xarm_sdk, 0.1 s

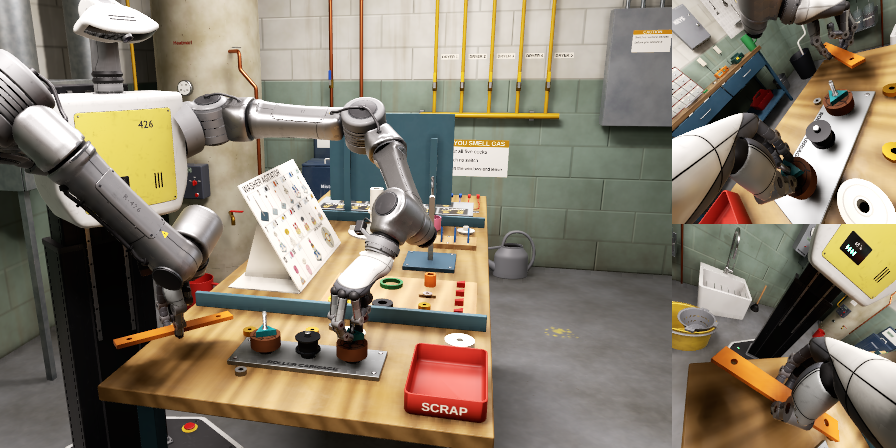R 425 -80 854, 0 0 -100, -98 20 0, 23, tips 15 31 134, 26 69 135, 7 70 135, -11 47 60. L 668 145 852, 0 0 -100, -5 100 0, 19, tips 16 -33 134, 26 -67 135, 6 -68 135, -11 -44 63. Base. Camera 1366 -557 1324, -70 67 -26, 69 72 -1
right.set_servo_cartesian([425.5, -79.5, 853.5, 179.8, -0.2, -101.7])
right.set_gripper_position(187)
right.move_thumb(15.3, 30.7, 133.9)
right.move_index(25.7, 69.4, 135.4)
right.move_middle(6.9, 69.9, 135.4)
right.move_ring(-10.8, 46.8, 60.3)
left.set_servo_cartesian([667.7, 145.4, 852.5, -179.8, -0.2, -176.9])
left.set_gripper_position(154)
left.move_thumb(15.6, -32.7, 134.1)
left.move_index(25.8, -67.4, 135.4)
left.move_middle(6.2, -67.8, 134.7)
left.move_ring(-10.6, -44.3, 62.7)
base.move(0.0, 0.0, 0.0)

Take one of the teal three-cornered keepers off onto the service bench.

right.set_servo_cartesian([425.3, -79.6, 854.0, 179.9, -0.2, -101.7])
right.set_gripper_position(66)
right.move_thumb(16.8, 50.4, 127.9)
right.move_index(24.5, 59.0, 132.1)
right.move_middle(6.3, 60.2, 131.2)
right.move_ring(-10.8, 46.1, 60.7)
left.set_servo_cartesian([668.1, 145.9, 876.2, -179.8, -0.1, -176.9])
left.set_gripper_position(31)
left.move_thumb(15.7, -42.2, 131.6)
left.move_index(24.6, -61.1, 133.6)
left.move_middle(6.3, -64.4, 133.0)
left.move_ring(-10.6, -45.3, 60.7)
base.move(0.0, 0.1, 0.0)
